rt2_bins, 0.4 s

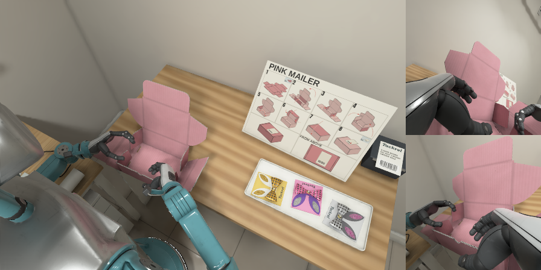R 332 -1 92, -25 75 -62, 97 24 -10, 43, tips 15 18 124, 20 77 125, 4 75 125. L 387 143 89, 9 -98 -20, -97 -4 -24, 56, tips 18 -11 124, 21 -82 125, 4 -82 125. Base. Camera 141 -369 873, 46 31 -83, 49 -87 -6

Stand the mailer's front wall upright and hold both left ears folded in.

0 95 103 138 162 122 157 100 128 122 128 128 133 128 128 133 128 128 128 128 128 128 128 103 126 128 128 128 128 128 127 128 129 128 128 128
